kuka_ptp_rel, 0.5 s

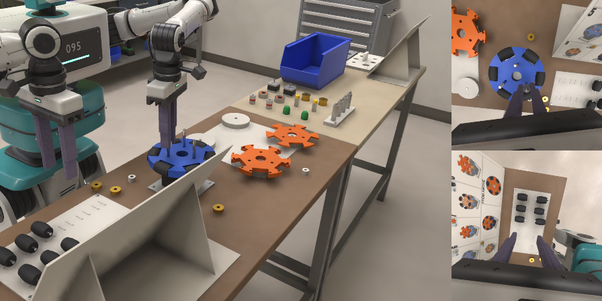R joints 105 62 -82 119 -73 105 -27, 370 -265 1053, 0 0 -100, -100 6 0, 55. L joints 111 15 -100 93 -70 85 -93, 429 18 1010, 0 0 -100, 20 -98 0, 19. Torso joints 358. Base. Camera 1008 -764 1520, -41 78 -48, 87 49 6

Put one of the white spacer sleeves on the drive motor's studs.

L: PTP_REL {A1 -1.41, A2 0.00, A3 -0.92, A4 0.69, A5 -1.47, A6 -1.43, A7 0.49}
L: GRIP(12.1)
